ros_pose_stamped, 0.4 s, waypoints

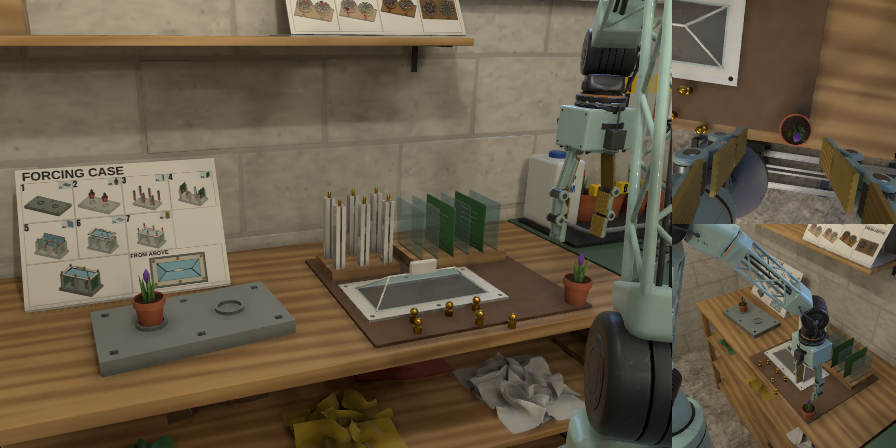R 189 -543 179, 2 2 -100, -65 -76 -3, 90. Camera 74 658 550, 47 -83 -32, -87 -49 1
pose: {position: {x: 0.1885, y: -0.5429, z: 0.1790}, orientation: {x: -0.939, y: 0.344, z: -0.005, w: 0.012}}
gripper: {position: 0.0895}

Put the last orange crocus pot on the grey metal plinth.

pose: {position: {x: 0.1772, y: -0.5543, z: 0.1517}, orientation: {x: -0.939, y: 0.345, z: 0.003, w: -0.001}}
